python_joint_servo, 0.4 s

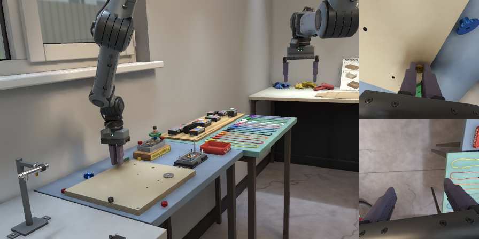R joints 16 -5 -17 81 -1 -98 19, 508 -95 1099, 0 0 -100, 0 100 0, 94. L joints -22 13 34 63 -33 -46 3, 130 510 842, -1 0 -100, -12 99 0, 15. Torso joints 764. Base. Camera -828 -188 1239, 89 40 -21, 40 -91 -6
right.servo_j([0.284, -0.091, -0.295, 1.406, -0.015, -1.703, 0.324])
right.gripper.move(0.094)
left.servo_j([-0.387, 0.229, 0.590, 1.091, -0.572, -0.795, 0.050])
left.gripper.move(0.015)
torso.move(0.764)
base.move(0.000, 0.000, 0.000)

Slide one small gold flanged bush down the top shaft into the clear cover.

right.servo_j([0.284, -0.091, -0.295, 1.407, -0.015, -1.704, 0.323])
left.servo_j([-0.392, 0.130, 0.539, 1.303, -0.535, -0.956, 0.101])
left.gripper.move(0.000)
